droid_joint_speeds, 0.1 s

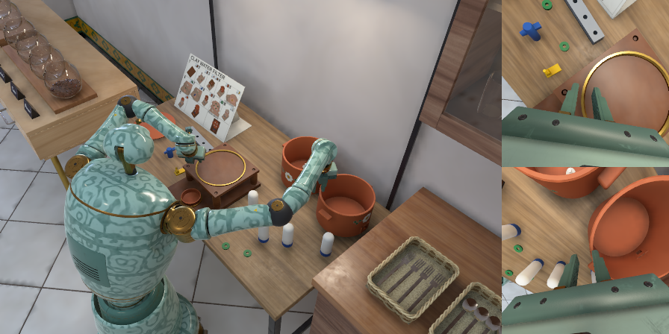R joints 128 61 -95 62 -132 127 -83, 607 -526 187, 1 1 -100, 62 -78 0, 26. L joints 131 8 -100 109 -134 112 85, 527 10 142, 42 17 -89, 37 -93 0, 26. Torso joints 112. Base. Camera -446 -879 1429, 59 37 -72, 52 -85 -1

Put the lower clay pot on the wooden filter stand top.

[-0.02, 0.05, 0.00, -0.02, 0.01, -0.03, -0.04, 0.76, 0.00, 0.00, 0.00, 0.00, 0.00, 0.00, 0.00, 0.77, 0.000, 0.000, 0.000, 0.00]
